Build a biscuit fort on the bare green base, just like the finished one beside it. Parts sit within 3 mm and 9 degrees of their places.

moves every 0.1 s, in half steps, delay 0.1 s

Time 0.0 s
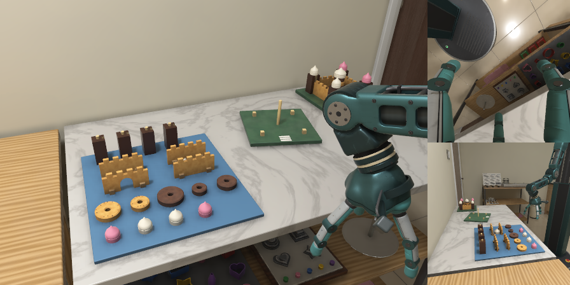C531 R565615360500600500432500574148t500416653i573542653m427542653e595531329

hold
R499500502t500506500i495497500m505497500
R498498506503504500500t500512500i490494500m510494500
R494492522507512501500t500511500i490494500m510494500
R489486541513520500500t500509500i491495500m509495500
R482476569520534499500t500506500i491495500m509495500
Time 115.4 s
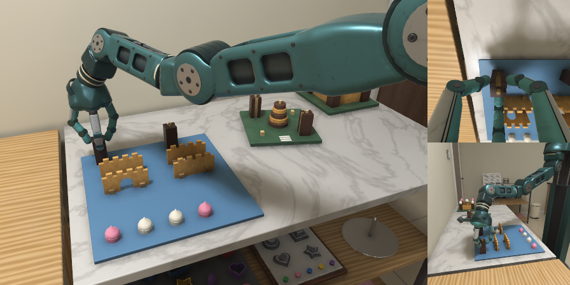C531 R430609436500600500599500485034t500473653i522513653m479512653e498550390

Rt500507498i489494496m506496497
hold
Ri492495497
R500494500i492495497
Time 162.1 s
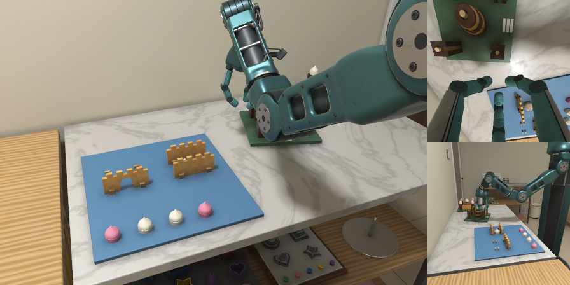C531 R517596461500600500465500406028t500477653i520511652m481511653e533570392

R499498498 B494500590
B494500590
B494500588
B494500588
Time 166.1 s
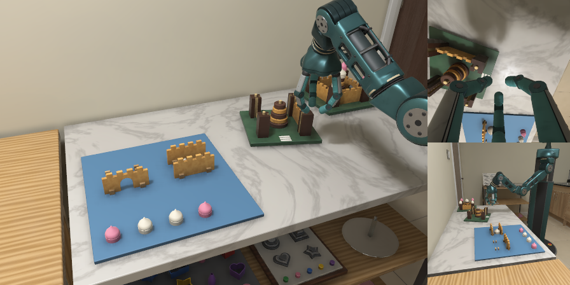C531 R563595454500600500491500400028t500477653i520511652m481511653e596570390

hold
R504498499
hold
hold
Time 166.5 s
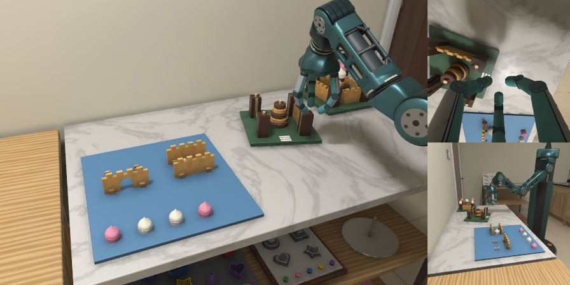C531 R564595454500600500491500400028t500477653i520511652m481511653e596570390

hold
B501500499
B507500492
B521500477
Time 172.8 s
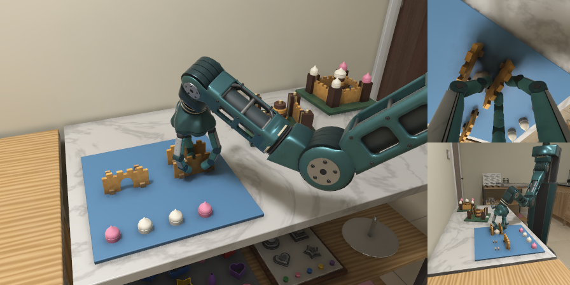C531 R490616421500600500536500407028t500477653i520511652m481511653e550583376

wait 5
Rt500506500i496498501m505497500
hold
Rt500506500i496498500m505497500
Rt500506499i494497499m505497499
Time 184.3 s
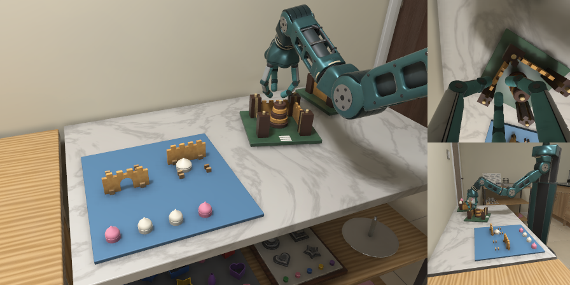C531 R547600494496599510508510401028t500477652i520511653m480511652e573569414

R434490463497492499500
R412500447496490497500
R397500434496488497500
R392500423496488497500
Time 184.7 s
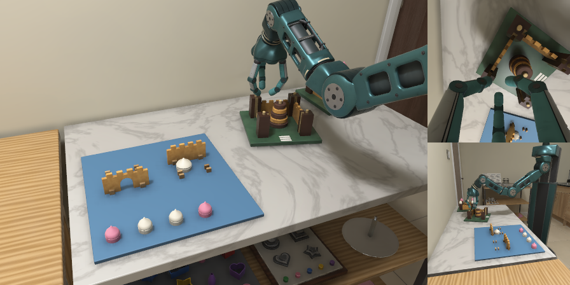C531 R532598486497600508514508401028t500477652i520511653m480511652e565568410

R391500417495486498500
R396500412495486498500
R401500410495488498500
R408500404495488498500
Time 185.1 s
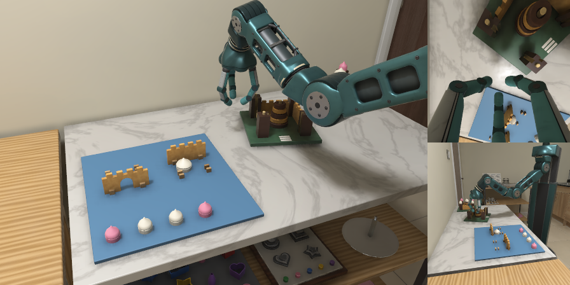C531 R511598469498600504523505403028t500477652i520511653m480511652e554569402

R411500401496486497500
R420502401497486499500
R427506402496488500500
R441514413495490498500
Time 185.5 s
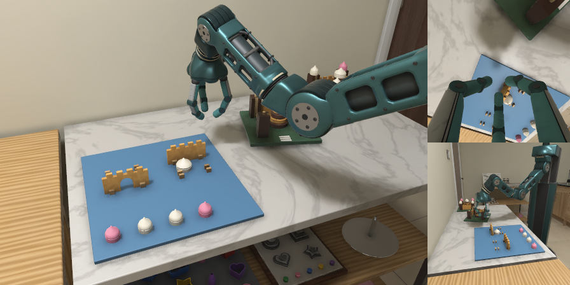C531 R493599448499600502532502405028t500477652i520511653m480511652e545569392

R456526430496492497500
R473532453
R485526474500498500500
R493516490500498500500
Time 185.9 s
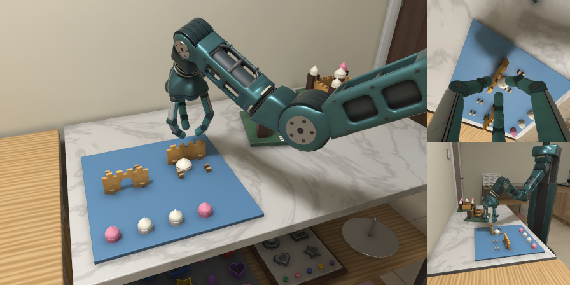C531 R485604435501600500536500407028t500477652i520511653m480511652e543571386

hold
hold
hold
hold
hold
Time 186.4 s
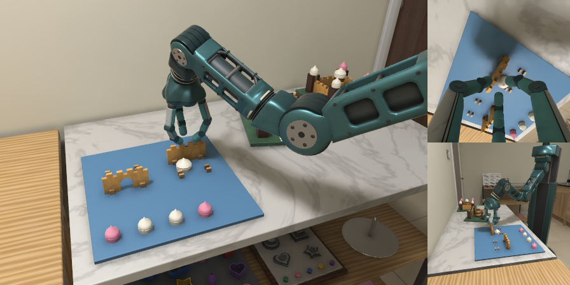C531 R484605435501600500537500407028t500477652i520511653m480511652e543571386

R501502502
R501506502
R501516502499500503500
R501524502
R501528502
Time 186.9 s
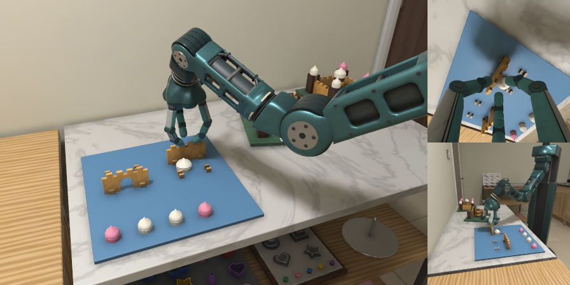C531 R484608435499600500537500407028t500477652i520511653m480511652e544573386

R500530500
R500528500
R500524500
R500518500
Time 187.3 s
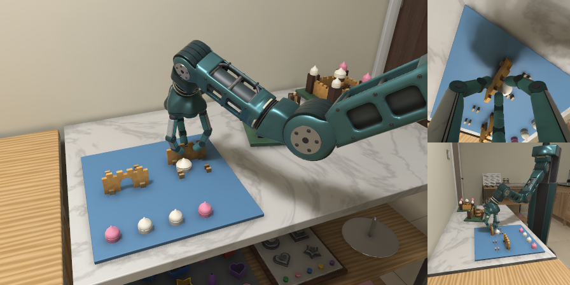C531 R484613435499600500537500407028t500477652i520511653m480511652e545574385

R500516500
R500512500
R500508500
hold
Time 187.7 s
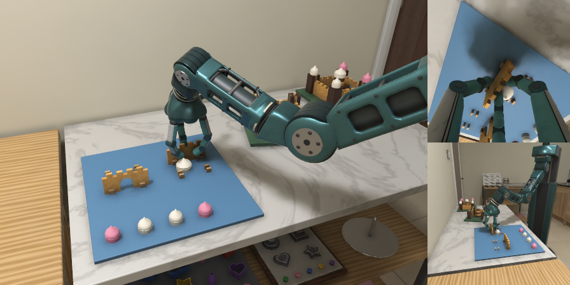C531 R484616435499600500537500407028t500477652i520511653m480511652e545575385

hold
hold
Rt500505500i495497500m504498500
hold
Rt500505500i495497500m504498500
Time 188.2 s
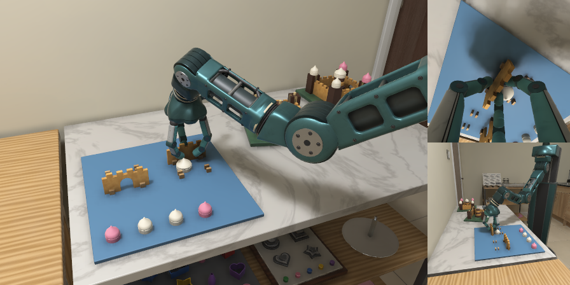C531 R484616435499600500537500407022t500481652i517510653m483510652e545575385

Rt500505500i495497500m504498500
Rt500505500i495497500m504498500
Rt500505500i495497500m504498500
Rt500500499i499499499m504498500
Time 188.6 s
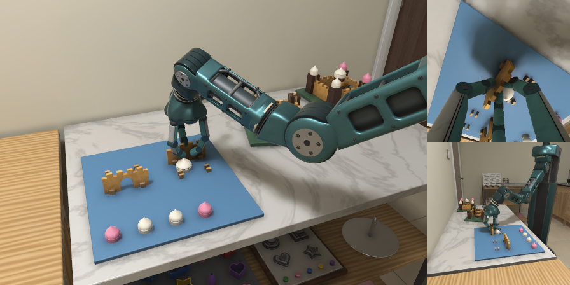C531 R484616435499600500537500407013t500486653i512507653m486508652e545575385

Rt500499500m504497500
Ri500500499m505497500
Rm505497500
Rt500504498i496498498m503498498
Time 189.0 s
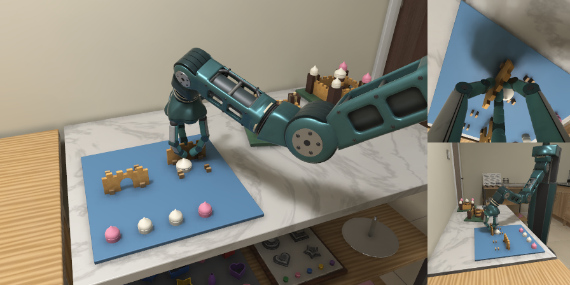C531 R484616435499600500537500407010t500484653i512507652m491505653e545575385

Rt500508496i492496496m506497495
Rt500511495i489494494m509494493
Ri492495495m508495494
R500498500i494496497m507495496
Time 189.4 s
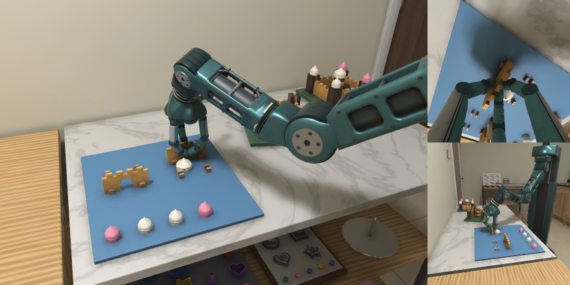C531 R484616435499600500537500407005t500485652i508504650m493504651e545575385

R500492500t500509496m506495496
R500476500500502500500i495496497m506495496
R500456500i495496497m506495496
R501434502500506500500i493496496m508495495
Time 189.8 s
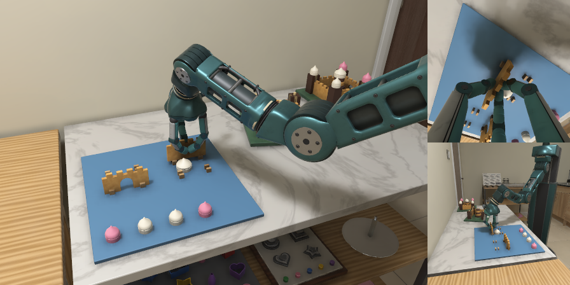C531 R485612435499600500536500407004t500485652i508504651m493504651e545574385

R502416504500512500500
R505412511500526500500
R507420519499542498500
R509442529499560498500
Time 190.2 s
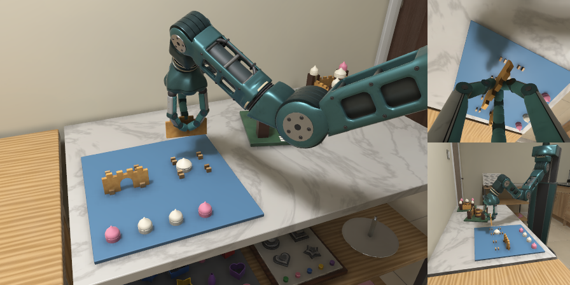C531 R485595437499600500519500402004t500485652i507504651m493504651e540566388

R508466536500574500500
R513486540500586500500
R519496540501592497500
R530498535501594497500
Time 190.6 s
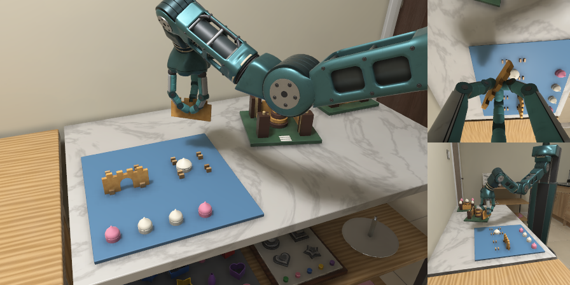C531 R488591445500600500462500407004t500485652i507504651m493504651e534552394

R541500525502594499500
R545500525502592504500
R538500533505588506500
R525498548510582515500
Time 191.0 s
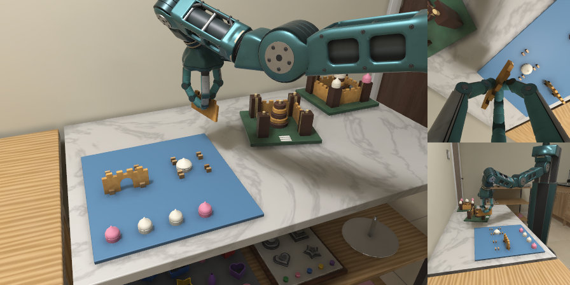C531 R495591450499600501418500443004t500485652i507504651m493504651e534543399

R513498560517576525500
R509500569518576533500
R507500570516580539500
R509500565512588543500
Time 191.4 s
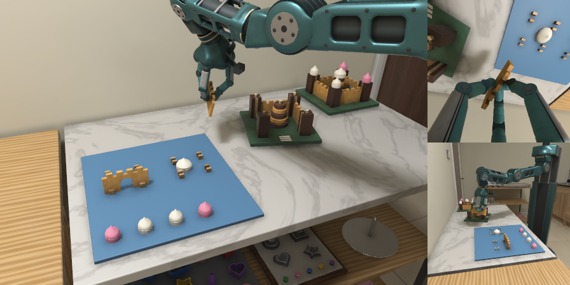C531 R498590464482597518402482501004t500485652i507504651m493504651e539533409

R510500557505596544500
R511500546497592541500
R510498531492578530500
R513500518489564523500
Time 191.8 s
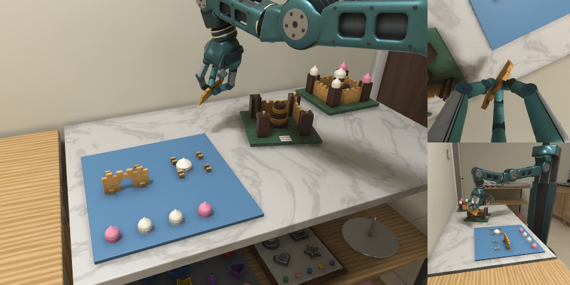C531 R500591474473590533428458556004t500485652i507504651m493504651e545533415

R511498515488560521500
R515502513487558519500
R517500507485556514500
R522500505481556511500
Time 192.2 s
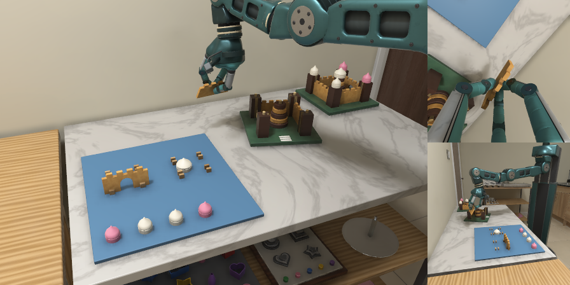C531 R503590477476590535463458583004t500485652i507504651m493504651e550534418

R523498502479556512500
R531498501475564512500
R545500496466578507500
R559500494459586502500
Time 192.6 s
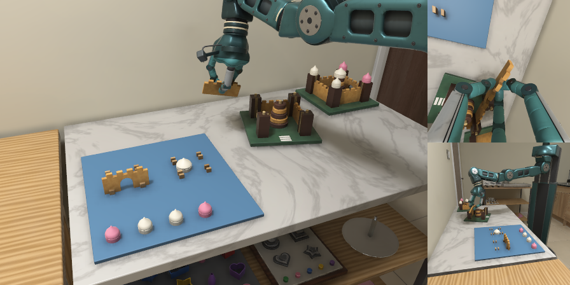C531 R509590476484595528508473596004t500485652i507504651m493504651e555534422

R568498490457584498500
R570500489459578493500
R568500494464574489500
R559498507475576490500
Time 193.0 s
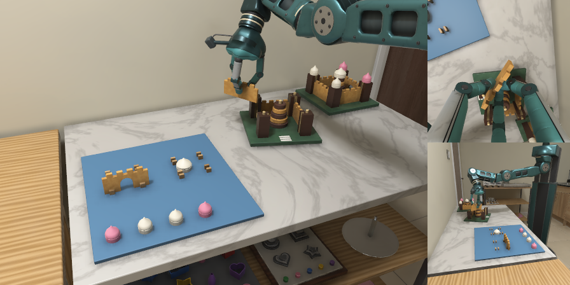C531 R524590474498600505559497580004t500485652i507504651m493504651e564535426

R547500520487584495500
R536502525496586500500
R533500522500580500500
R527504514502566499500
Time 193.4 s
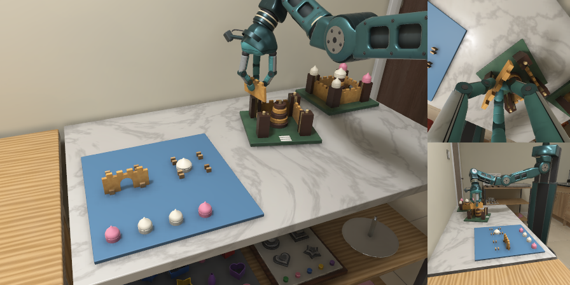C531 R532590479500600499594500535004t500485652i507504651m493504651e571548425

R520510508500550500500
R512516506500532500500
R509518505500516500500
R503516501502506499500
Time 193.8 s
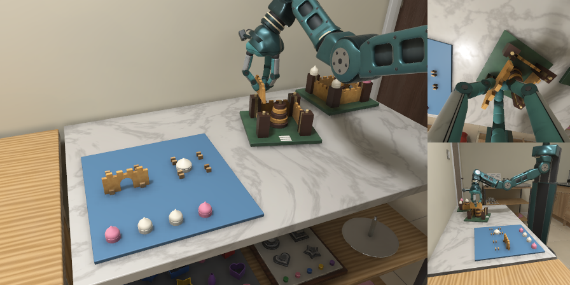C531 R535593480500600499600500509004t500485652i507504651m493504651e574556423

R500506500502502499500
hold
hold
hold
hold
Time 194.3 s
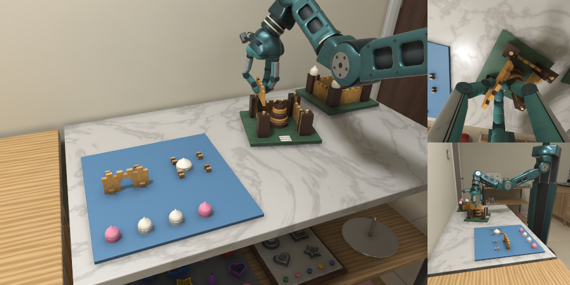C531 R535594480500600500600500509004t500485652i507504651m493504651e574556423

R503502501500500504500
R503504501501500511500
R504510500502500514500
R504514500502500514500
R503514501i494495496m507495496
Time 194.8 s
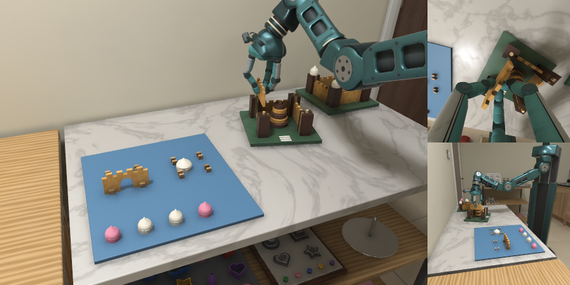C531 R535595480493600501599507509004t500485652i507504651m493504651e577560422

R500512500
R499510498
R499508498
hold
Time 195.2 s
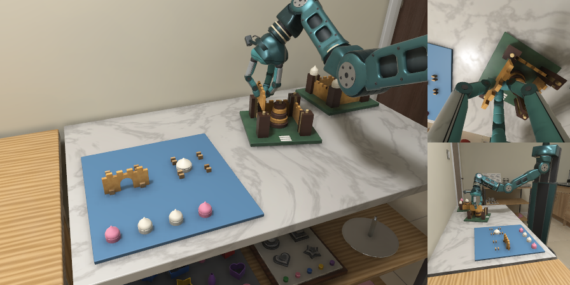C531 R536598480491600501599509508004t500485652i507504650m493504651e578561421

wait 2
R500500500i494495496m507495496
Ri494495496m507495496
Ri494495496m507495496
Ri494495496m507495495
Ri494495496m507495495
Ri494495496m507495495
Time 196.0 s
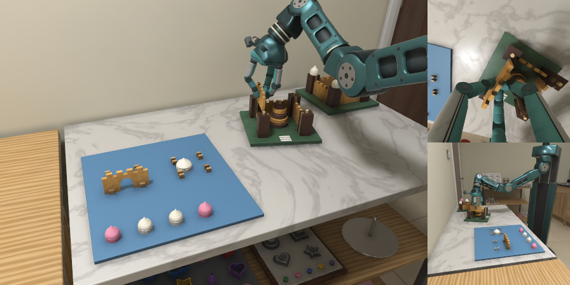C531 R535598480491600501599509508004t500485652i507504650m493504651e578561421

Ri494495496m506495496
R500500500i494495496m506495496
R500504500i494495496m506495496
R500506500i494495496m506495495
R500510500i494495496m506495495
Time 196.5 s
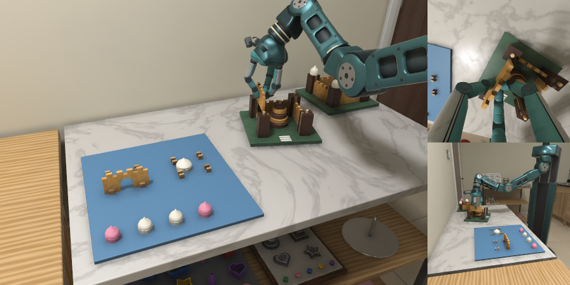C531 R535599480491600501599509509004t500485652i507504650m493504651e578562421

R500514500i494495496m506495496
R500520500i494495496m506495496
R500526500i494495496m506495496
R500532500i494495496m506495496
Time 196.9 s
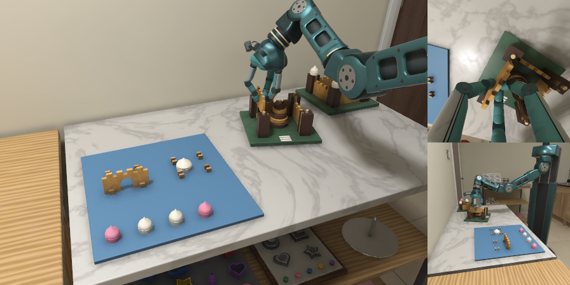C531 R535603480491600501599509508004t500485652i507504650m493504650e578563420

R500534500i494495496m506495496
R499534498i494495496m506495496
R499534498i495495496m506495496
R500530500i495495496m506495496
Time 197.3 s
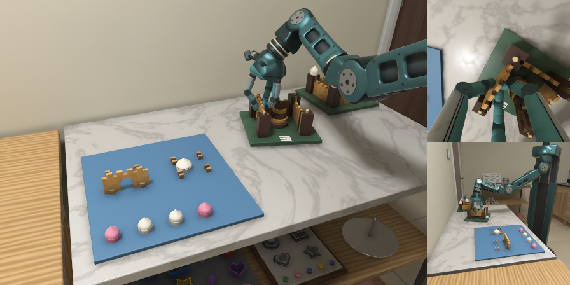C531 R535610480491600501599509508004t500485652i507504650m493504650e578565419

R500526500i495495496m506495496
R500520500501500502500i495495496m506495496
R500516500i495495496m506495496
R500510500i495495496m506495496
